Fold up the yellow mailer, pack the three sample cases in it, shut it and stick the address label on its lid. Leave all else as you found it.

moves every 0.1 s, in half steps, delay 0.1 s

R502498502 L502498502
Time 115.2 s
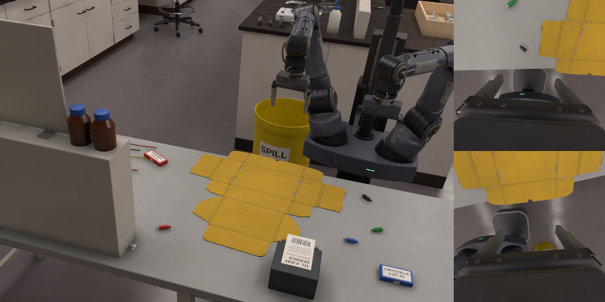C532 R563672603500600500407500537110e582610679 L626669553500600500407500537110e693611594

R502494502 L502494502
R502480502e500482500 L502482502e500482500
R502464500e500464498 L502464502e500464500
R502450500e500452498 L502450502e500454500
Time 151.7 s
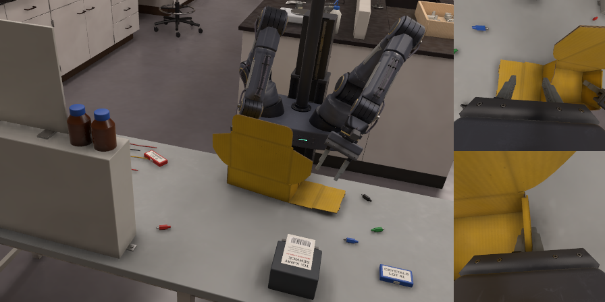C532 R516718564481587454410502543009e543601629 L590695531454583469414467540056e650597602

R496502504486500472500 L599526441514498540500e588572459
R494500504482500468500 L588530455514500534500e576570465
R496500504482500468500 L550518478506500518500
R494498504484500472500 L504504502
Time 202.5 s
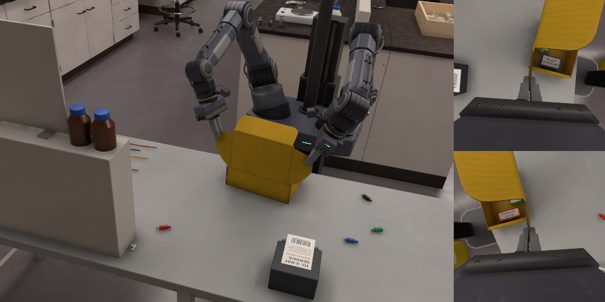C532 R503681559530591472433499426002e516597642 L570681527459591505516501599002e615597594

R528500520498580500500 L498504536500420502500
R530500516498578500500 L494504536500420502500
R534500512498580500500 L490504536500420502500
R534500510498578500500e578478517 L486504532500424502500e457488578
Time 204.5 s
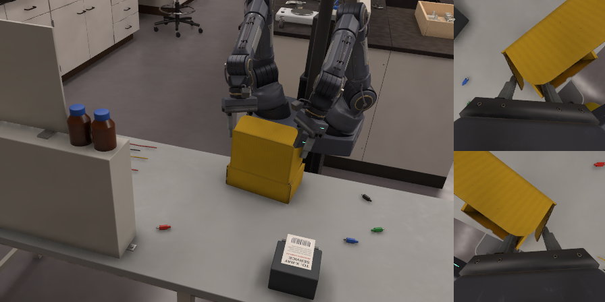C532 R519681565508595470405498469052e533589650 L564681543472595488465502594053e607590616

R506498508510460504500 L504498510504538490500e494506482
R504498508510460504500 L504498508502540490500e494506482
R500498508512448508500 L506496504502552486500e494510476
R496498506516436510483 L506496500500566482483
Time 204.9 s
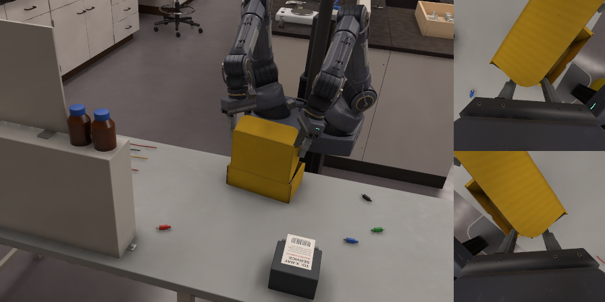C532 R519681566512597480418498443052e531590647 L565681545478597497493502600053e607591612

R490498498516428514500e496520458 L506498490498574480500
R484502488514432514500e500522454 L502502480496568482500
R484528480510454512500 L494528474496544486500
R486554476506482508500 L488554474498518492500
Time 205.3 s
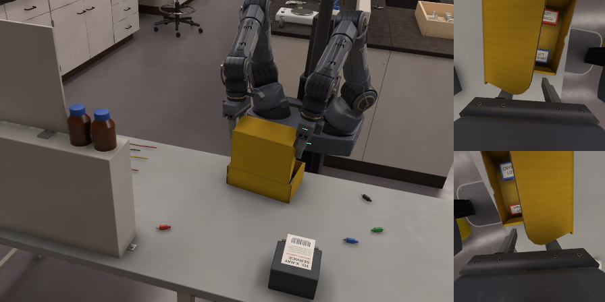C532 R516682564507600497456500410040e529595637 L566682541493600503542500591040e603596605

R494550484 L490550484498504496500
R502532498 L498532500
R514514518 L506514522500498502500e496498510
R522510532498500498500 L512510538502500504500
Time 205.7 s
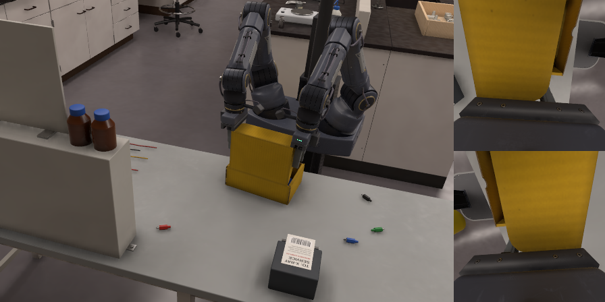C532 R515689563505600497457499410036e529597634 L565689540494600502543501590036e600598603

R528512540498500494500 L516514546504500504500
R532516546500500494500 L518518552504500502500
R532522550502500494500 L519522556504500502500
R532526550502500496500 L519528556506500502500
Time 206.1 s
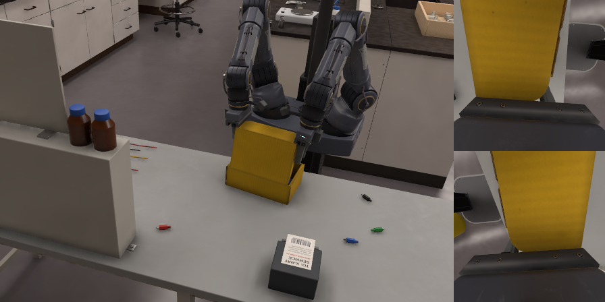C532 R520691572509599494457498410036e529593642 L568691549489599503543502590036e606593608

R530532548502500496500 L520534554
R526536546504500498500 L520536548
R516536542508500506500e518496500 L522536538502500492500
R508532538510500512500e528498492 L526534530498500484500
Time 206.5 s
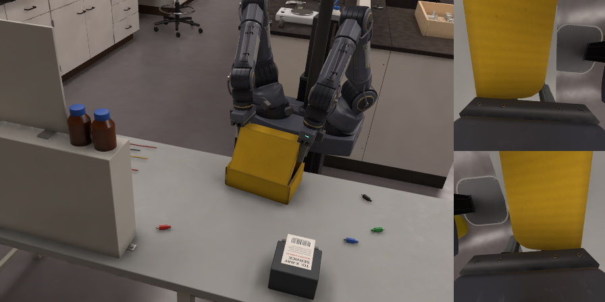C532 R525697581509599494457498410035e529591646 L573697558489599503543502590036e609591611

R502530534510500514500 L528530524496498482500
R500526532510500514500 L526528520494498482500e466506522
R500516522508500510500 L518518512e472506514
L508508506e484504504
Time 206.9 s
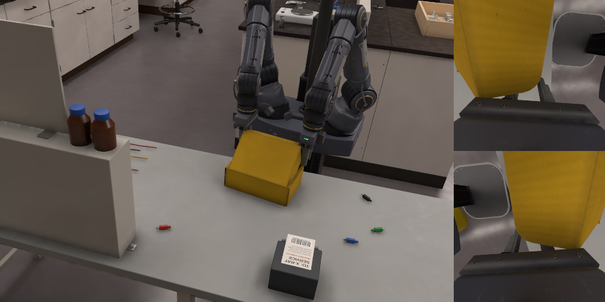C532 R525702586500600499457500410035e534591645 L577702561499600499543501590036e604592615

hold
R500500502
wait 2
R494460504500502500540
R490418508500502500540
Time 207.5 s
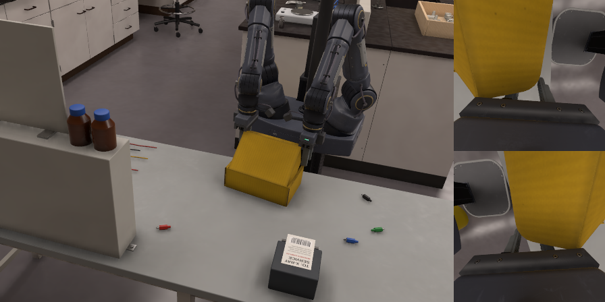C532 R525701587500600500457500410035e534590646 L577702562499600499543501590036e604591615

R492394506500500500540
R502398498502500500540
R520418476506500498540
R542444452510500496534
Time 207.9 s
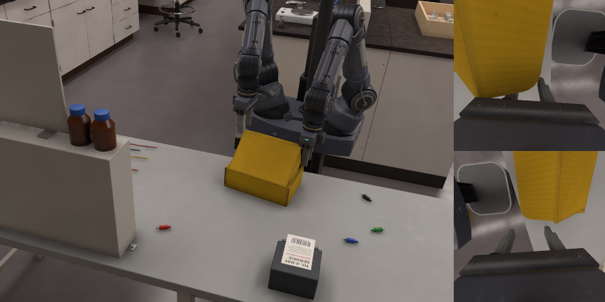C532 R524681586500600500457500410077e532587655 L577702562499600500543501590036e604592615

R559468433516500492500
R565484425516502492500e541536406
R565492423516502492500
R563500427516500492500
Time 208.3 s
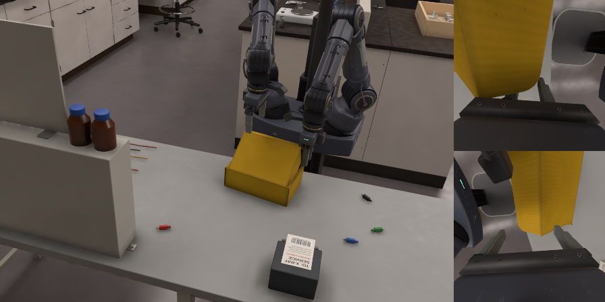C532 R535675572505599511456512411104e540593638 L577702561499600499543501590036e604592615

R544538448510500494500
R520574476504500496486
R504570490
R496548490498500500500 L500498498502500500540
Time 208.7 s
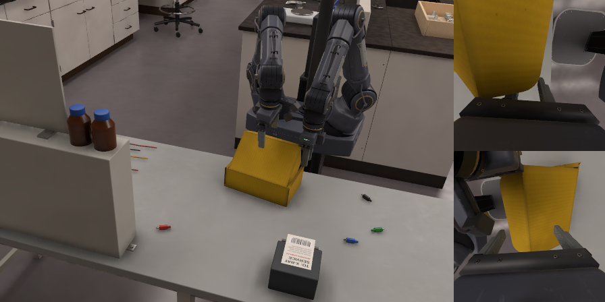C532 R543684563508598518457520412104e542601626 L577702561499600499543501590036e604592615

R496520494496500502500 L496490474508500512540
L490482448514500526540
L483484434518500538540
L471494436520502542540
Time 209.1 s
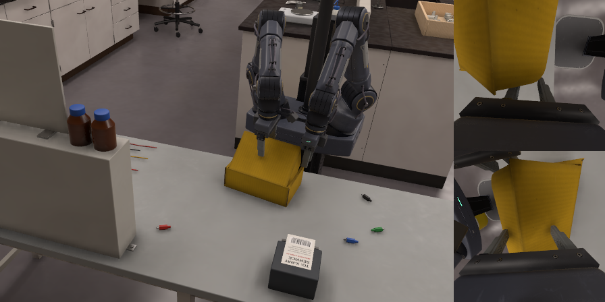C532 R542688562508598517457519412090e542602625 L576700554488599506543500590044e610593604

L463506436516502534540
L461516440510500524539e489544430
R500500502 L470524466504500512500
R500502502496500502490 L486526488
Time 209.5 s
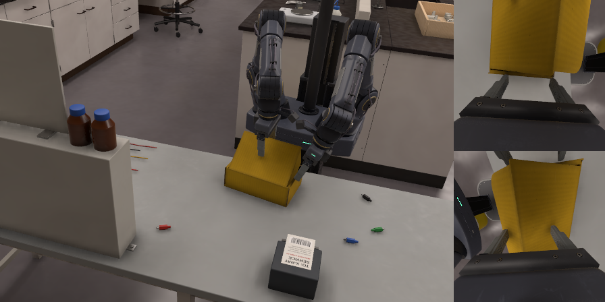C532 R542688562508598517457518412090e542602625 L568702541467593516544500590101e611601590

R498508500484500508500 L496518502
R498514498472500514479
R496516494470500514500e522476534
R496512490472500512481
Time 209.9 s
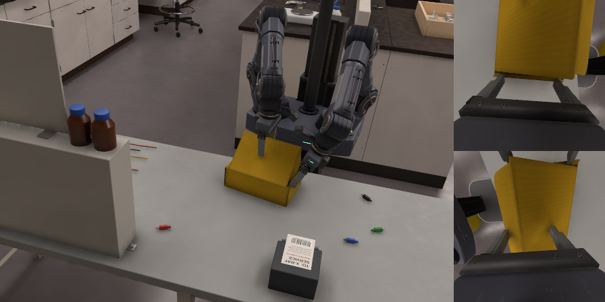C532 R542690561501600504456504410073e545598631 L568704541466593517544500590104e610602589

R496508492480500510500
R496506494486500508497
R496504494490500506500
R498504498492500504500
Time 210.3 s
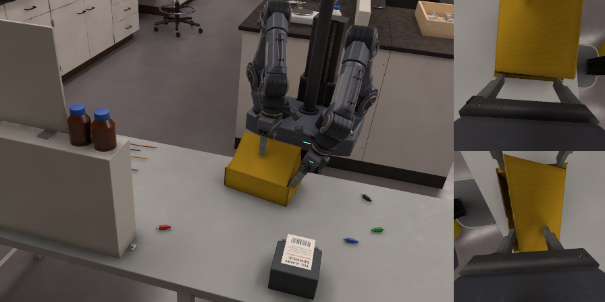C532 R541692560495599491456489411058e547596634 L568704541466592517544500590104e610602589

R500510502490500504500
R502514504484500508500
R502518508480500510500
R504520508480498510500
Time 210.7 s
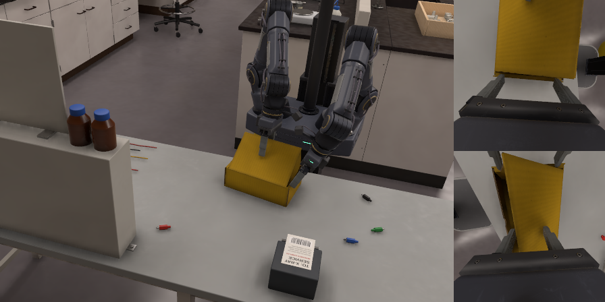C532 R541693560492598483457481412058e549594636 L568704541466592517544500590104e610602589

R502522508480498510500
R502520508482500508514
R504514512502500500500
R506508516522500490522
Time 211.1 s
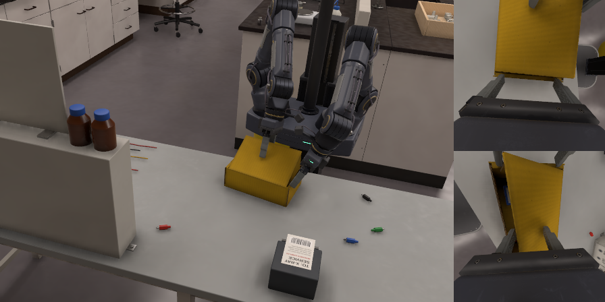C532 R542698561485594468459465416059e554593640 L568704541466592517544500590104e610602589

R508504520534500484500
R508504520538500482500
R506504512538500482500
R504506510536500482500
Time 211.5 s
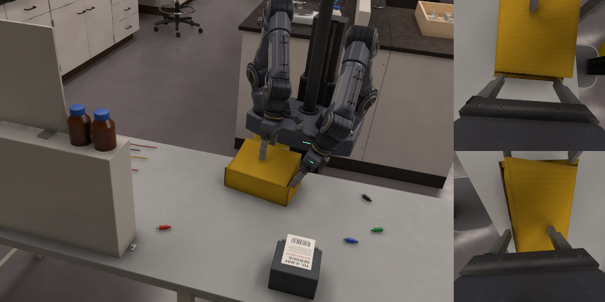C532 R543698564495599490457488411080e547596633 L568704541466592517544500590104e610602589

R504510508532500484500
R502512506528500486500
R502516504518500490500
R500520504e502518478
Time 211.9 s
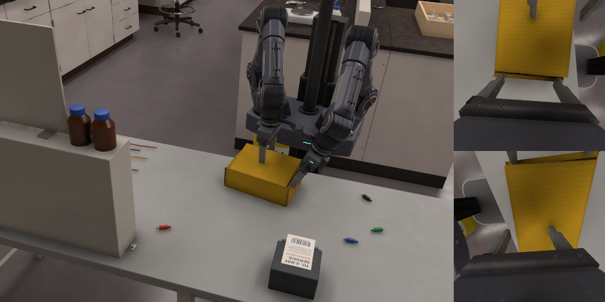C532 R544700565505599510456511411080e543602626 L568704541466592517544500590104e610602589

R500520502
R500516502502500500500
R500512502
hold
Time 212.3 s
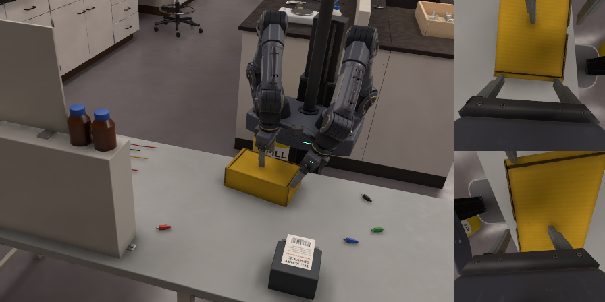C532 R544702565506599512457513411080e544603624 L568704541466592517544500590104e610602589

hold
R500476502 L502474502
R492444504502500498460 L500442494496498498460
R454436508492500496500 L494418448476490500460
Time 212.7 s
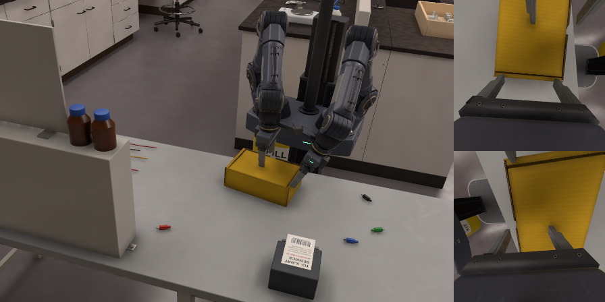C532 R543700565506599512457513411080e543601627 L568701540466593517544500590104e612600591

R408454513484502494500 L489424396454484498460e492484530
R382466513480504492500 L487446358438478497460e472500516
R380468511480502492500 L483472344434476497460e456514502
R392470509480502494500 L487486338430474497473e446530488
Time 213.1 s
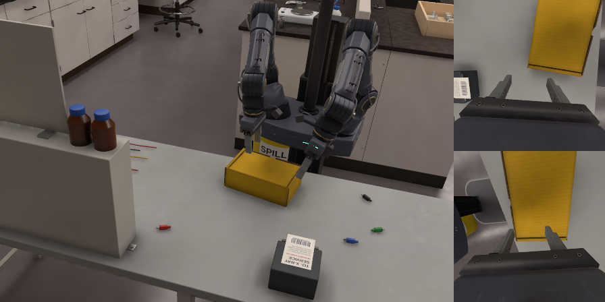C532 R528691566509600503456507411058e533597634 L566688522467594488535524590067e610598595

R406474509482502496500 L488488336428474497500e436542479
R438484507488500496500 L491488354436478497500e434552475
R464490506494500498500 L493488374444480497500
R486496502 L497492412460486500500
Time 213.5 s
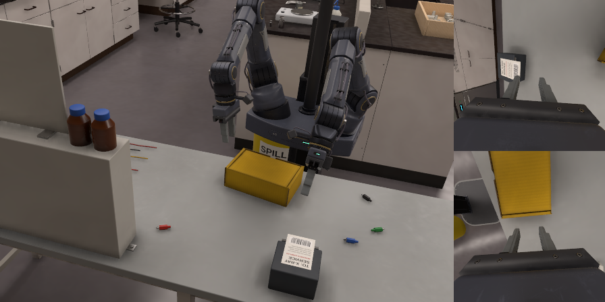C532 R508686568514599490455497411040e522595642 L563685487475575438521566572040e595608590

L496494448474492500500
R502498502 L502494478488496500500
hold
hold
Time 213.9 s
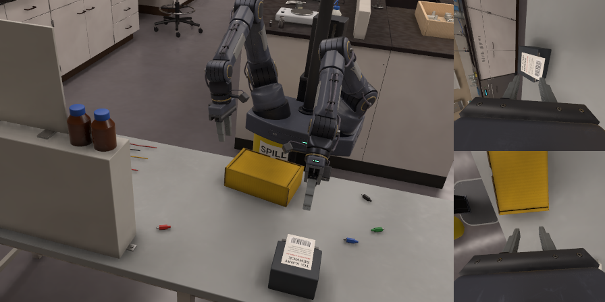C532 R507685568514599490455497411040e522595642 L562684477479564426517577562040e592612589

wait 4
R502500502
hold
hold
hold
L500532494
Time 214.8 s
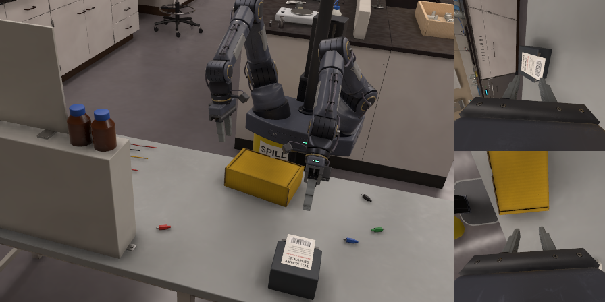C532 R507686568514599490455497411040e522595642 L562684477479564426517577562040e592612589

R502498502 L498564484500498500496
L498574476
L494558472
L492542468
